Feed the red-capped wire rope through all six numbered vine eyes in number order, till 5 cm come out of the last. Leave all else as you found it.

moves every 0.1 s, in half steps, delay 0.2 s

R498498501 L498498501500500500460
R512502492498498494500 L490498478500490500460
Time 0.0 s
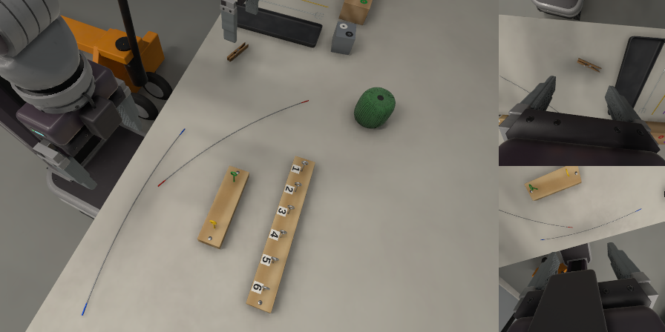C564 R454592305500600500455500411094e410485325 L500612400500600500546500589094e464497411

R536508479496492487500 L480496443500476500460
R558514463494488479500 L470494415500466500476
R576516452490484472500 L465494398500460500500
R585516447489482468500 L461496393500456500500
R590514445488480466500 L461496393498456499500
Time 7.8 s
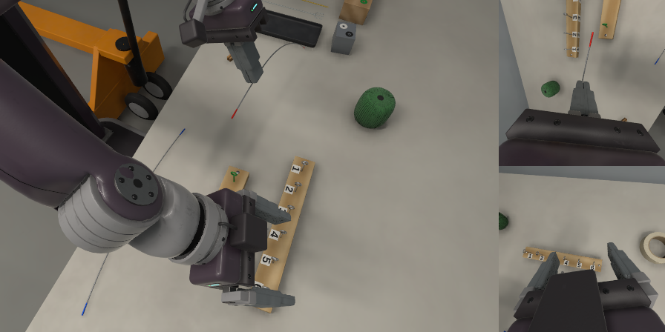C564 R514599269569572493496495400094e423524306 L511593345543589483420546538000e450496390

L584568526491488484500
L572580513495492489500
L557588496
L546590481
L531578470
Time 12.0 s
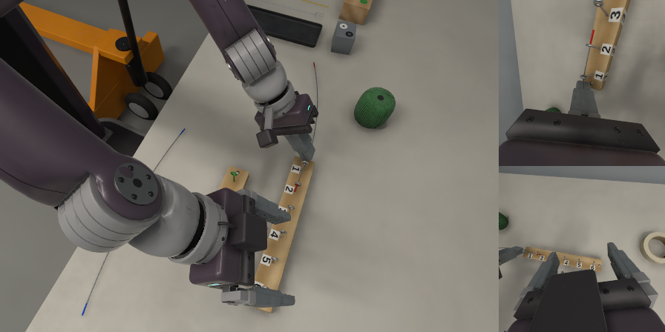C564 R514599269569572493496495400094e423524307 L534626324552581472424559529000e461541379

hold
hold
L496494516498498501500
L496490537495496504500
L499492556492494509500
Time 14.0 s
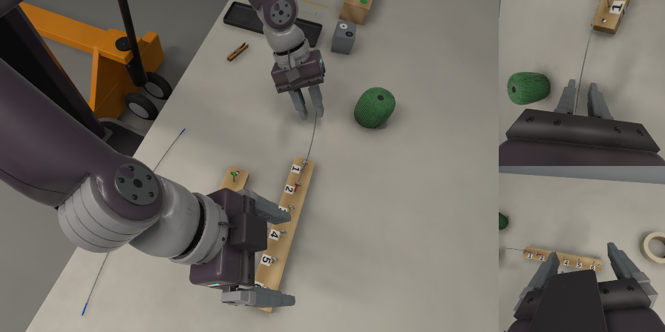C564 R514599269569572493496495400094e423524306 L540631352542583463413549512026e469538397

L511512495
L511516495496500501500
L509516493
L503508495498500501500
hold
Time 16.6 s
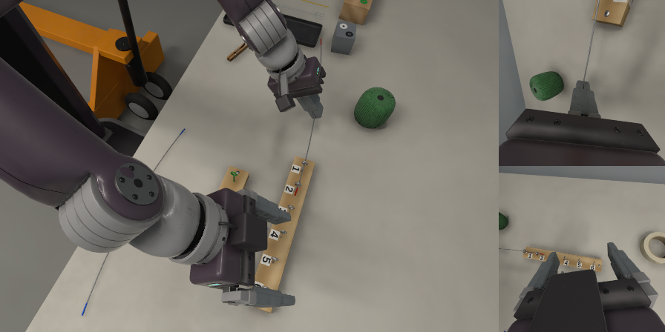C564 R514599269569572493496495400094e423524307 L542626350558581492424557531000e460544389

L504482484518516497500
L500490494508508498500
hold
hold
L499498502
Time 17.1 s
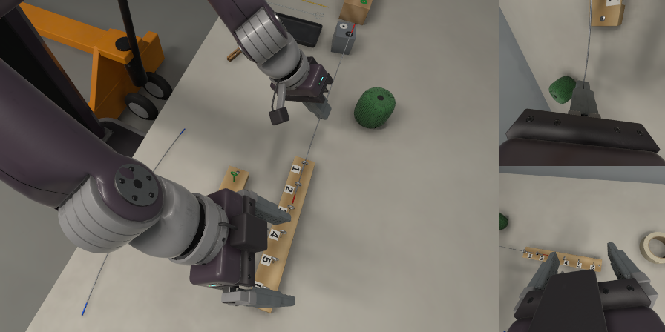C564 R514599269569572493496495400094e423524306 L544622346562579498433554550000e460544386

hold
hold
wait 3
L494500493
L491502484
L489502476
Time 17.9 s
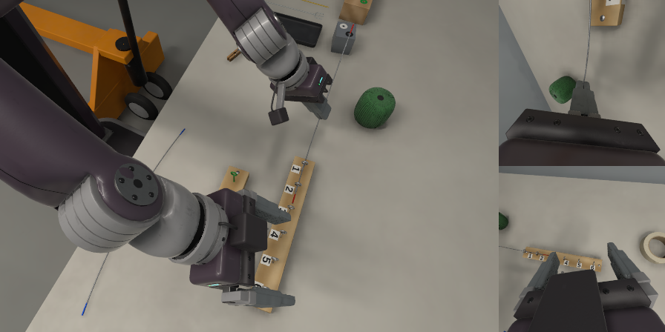C564 R514599269569572493496495400094e423524306 L544622346562579498433554550000e460544385

L488498472
L485496471
L485496471
L485494471
L488494472
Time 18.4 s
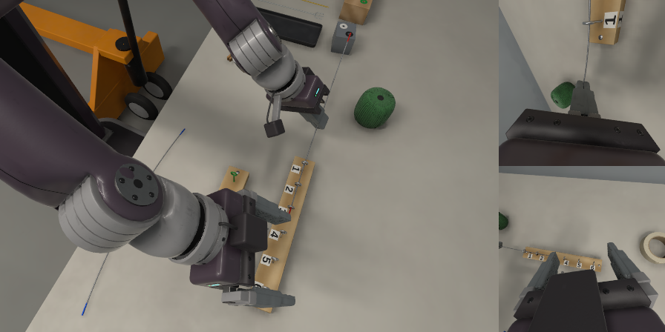C564 R514599269569572493496495400094e423524306 L541622339562579498432554550000e458547381

L487498470498500501500
L485504471494500502500e499510484
L486512473483500507500e507492494
L487516475472500510500
L490518480468500511500
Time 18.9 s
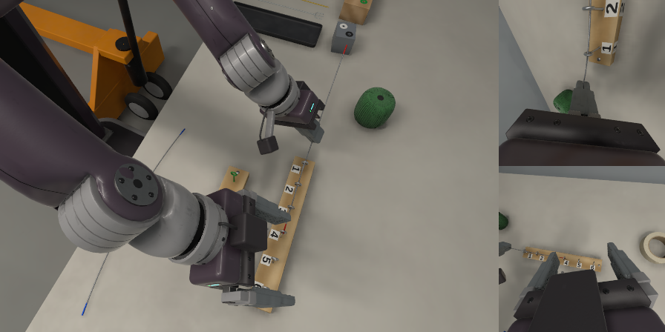C564 R514599269569572493496495400094e423523306 L538622331561579496432555549000e458548378

L491516484470500511500
L492510488476500509500
L493506490483502507526
L495502495490502503500
hold
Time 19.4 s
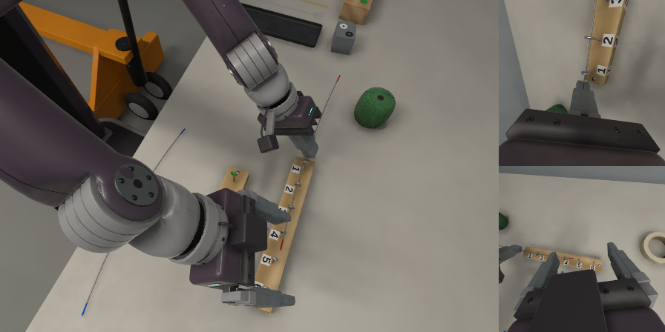C564 R514599269569572493496495400094e423523306 L536627325553581476426558534000e460547380

L499496502498500501500
L500496506
L499492527495500504500
L500490550488500510500
L506496567485500513500
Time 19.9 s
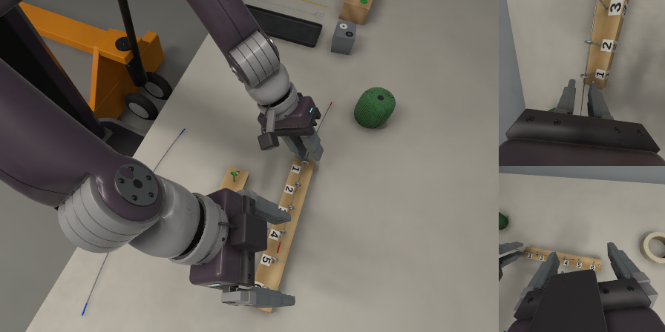C564 R514599269569572494496495400094e423523306 L536627326551581473425558533026e461544381

Re502502499 L515506575485500515500e533480549
L523512581483498515500
L526516584482500516500
L525516580481502514500
L519516567483502513500
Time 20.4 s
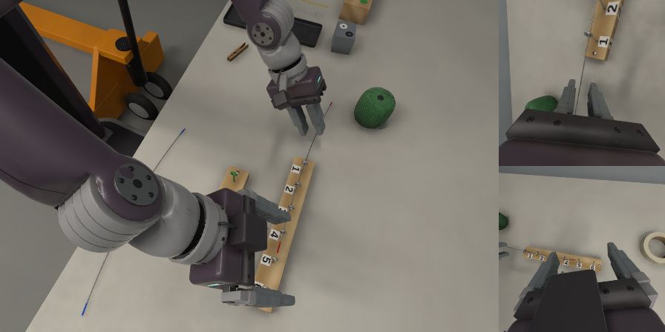C564 R514599269569572494496495400094e423523306 L540628343542583463419553525026e467541395

L513512544488500510500
hold
L499500504
hold
L498496501500500500491
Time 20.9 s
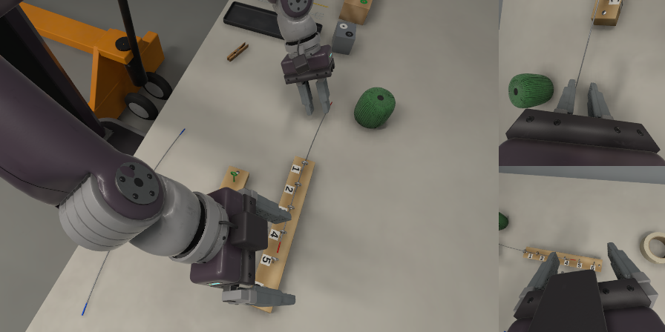C564 R514599269569572493496494400094e423523306 L544632355535581453415548520026e470547404

L503500497498504501500
L512508492496510499500
L518516489496512499500
L517520485494514500500
L509514487496510499500
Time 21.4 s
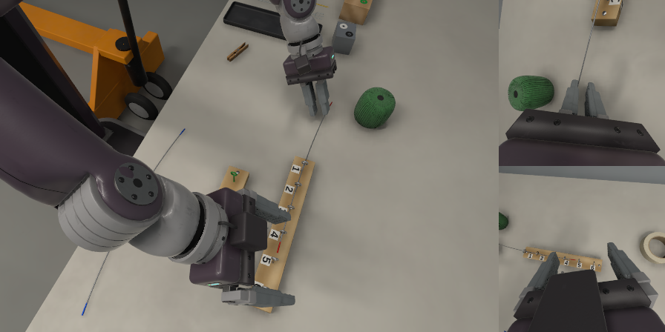C564 R514599269569572493496494400094e423523306 L546633353533580451416549523017e472553404

L500504494498504499483e510510497
L501506496
hold
hold
hold
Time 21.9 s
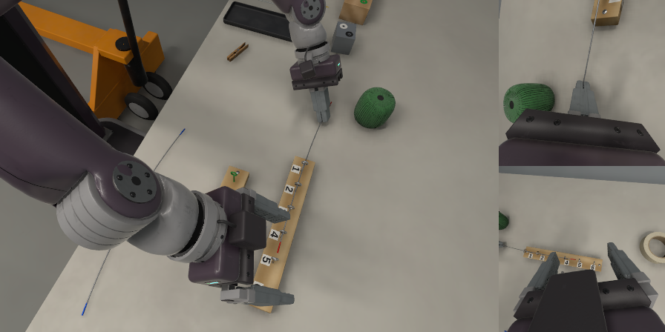C564 R514599269569572493496495400094e423524306 L548635351530579447417549527000e474557404

L501488502505504495500
L505474503515510485500
L505462505523510479500
L503456503528508475500
L499456504531502477500
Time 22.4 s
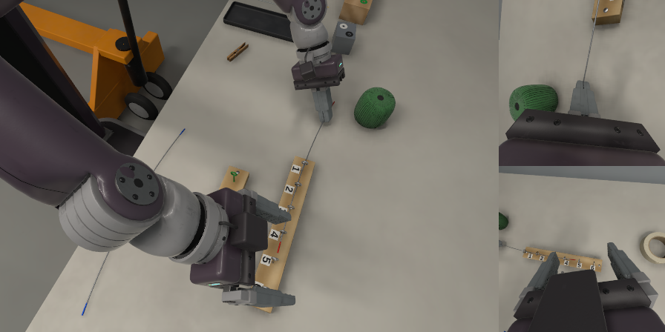C564 R514599269569572493496494400094e423523306 L549633351533581451422553534000e473551402

L495454504531496479500
L492456502528492482500
L487462499524490483500
L485468498523486485500
L485468500521482488500
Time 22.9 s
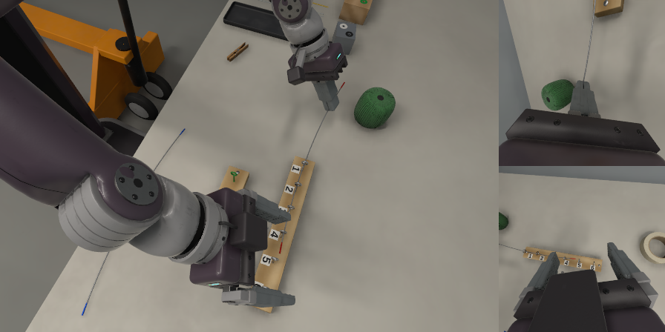C564 R514599269569572493496495400094e423523306 L549622352550583473432556547000e470533394

L488468501521480488500
L492480502514486492500
L497492503
hold
hold
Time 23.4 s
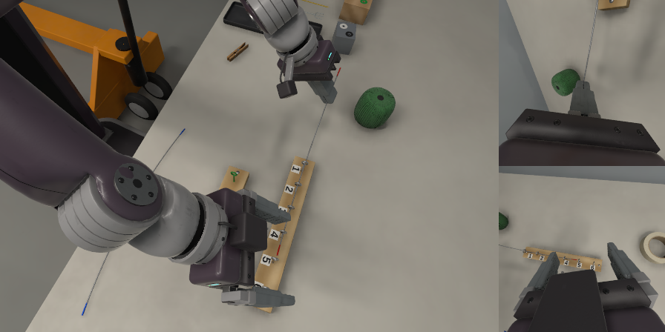C564 R514599269569572494496495400094e423523306 L546616352560580493431555547000e463534390

hold
L494500493499500498500
L489502484
L487498475
L487492470
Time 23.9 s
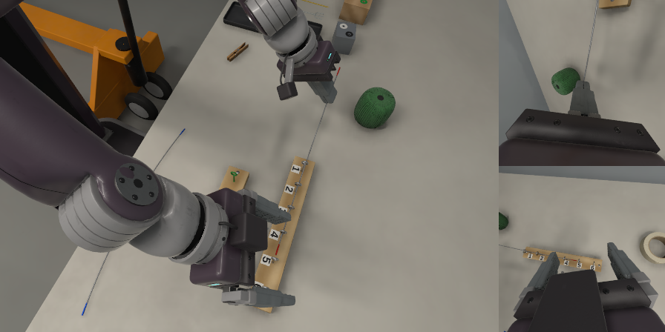C564 R514599269569572493496495400094e423523306 L545617351560580494431556547000e462535389

L487490468
L485490471
L485490471
L487490470
L487492468
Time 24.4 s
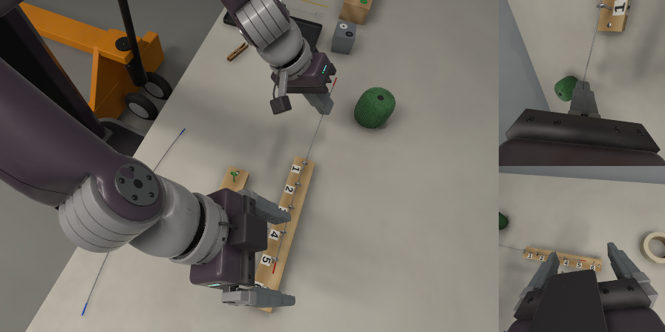C564 R514599269569572493496495400094e423523306 L542615343560580494431556547000e460536385

L487496470
L487506475496500501500
L488510479492502502500
L492508488
hold
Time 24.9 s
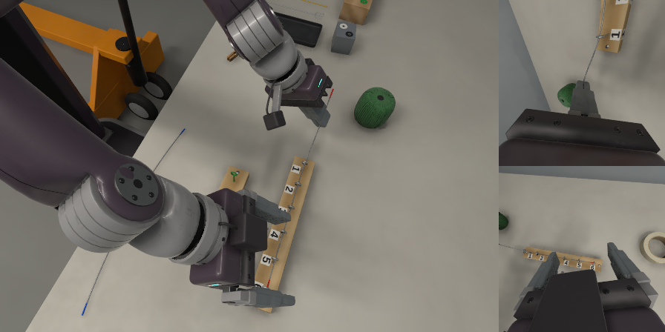C564 R514599269569572493496495400094e423523306 L539616335559580492431556546000e459538381

hold
hold
L497508497494498502500
L493518490488498503500
L491524484485500504500
L490526480483500507500
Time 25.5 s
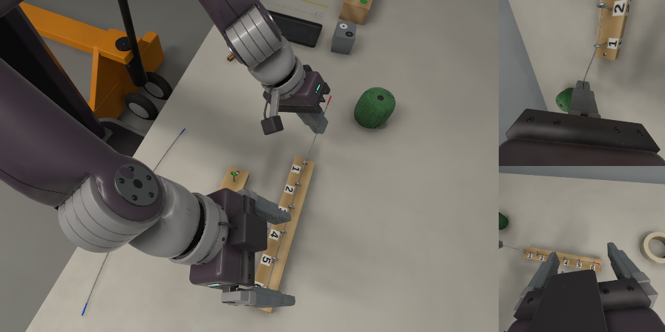C564 R514599269569572493496495400094e423523306 L539618333558580489430557544000e459540381

L490528478481500507500
L487528477481500505500
L488524479485500504500
L489518482488500503500
L493508491492500502500
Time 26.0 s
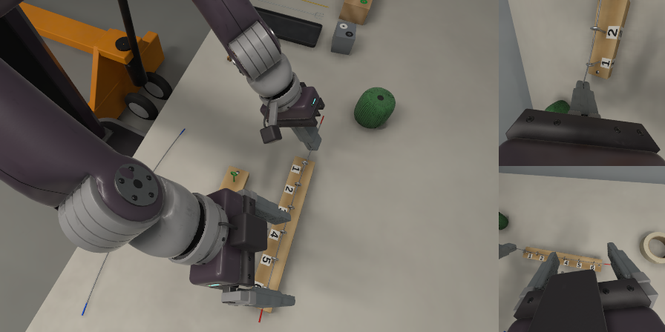C564 R514599269569572493496495400094e423523306 L536626327554581477427559534000e460545381

L498502499
hold
hold
R482498501 L497498503500500500526
R465498500 L495496504
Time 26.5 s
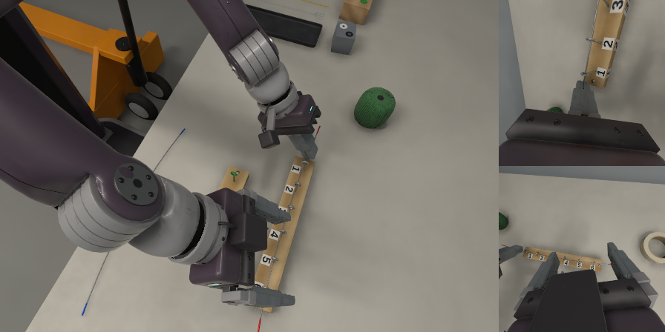C564 R514599269569572493496495400094e423523306 L536627325553581474426559532000e460546381

R456496498 L484478509
R452498499 L469456517500502500540
R444498499 L456434527500502500540
R439498499 L446422536500500500540
R444496499 L441418540501498502540
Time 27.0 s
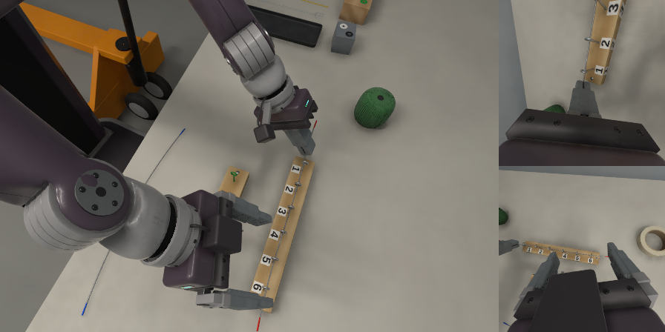C564 R505599269569572493496495400094e416519307 L532622328553581473426559533029e456535383

R448498500 L441422542502500501540
R454500499 L451434539502500501500
R462500498 L463450531
R477498498 L478472519
L491490507
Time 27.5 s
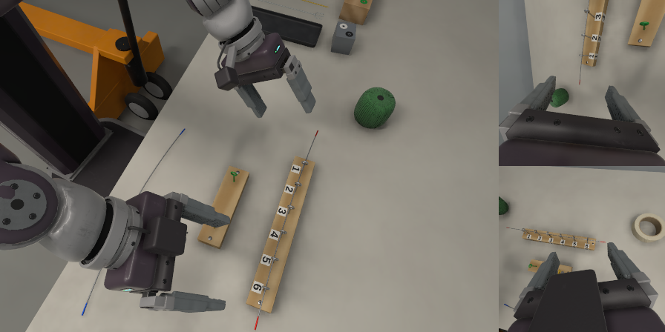C564 R490599268569572493496495400094e407516308 L517602338553580474426559533094e445515392

hold
hold
hold
hold
hold
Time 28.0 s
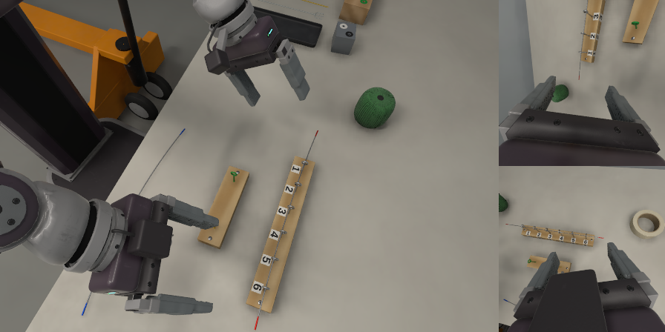C564 R489599268569572494496495400094e407515308 L517601339553581474426559533094e445514392

hold
hold
hold
R499498502
hold
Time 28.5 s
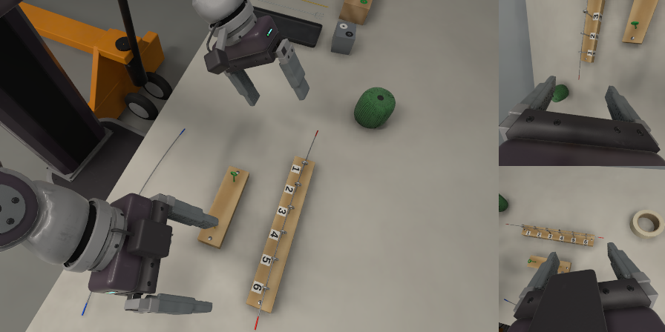C564 R489599268569572494496495400094e407515308 L517601339553581474426559533094e445514392

hold
hold
hold
hold
hold
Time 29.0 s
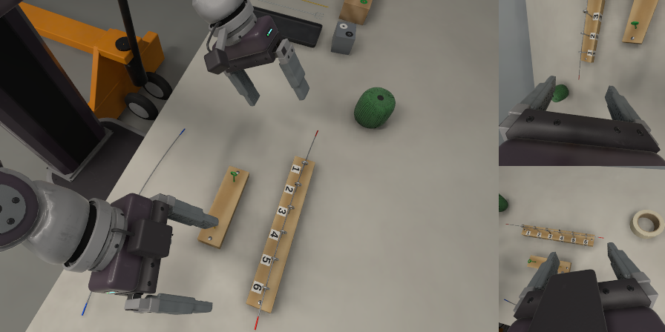C564 R489599268569572494496495400094e407515308 L517601339553581474426559533094e445514392

done
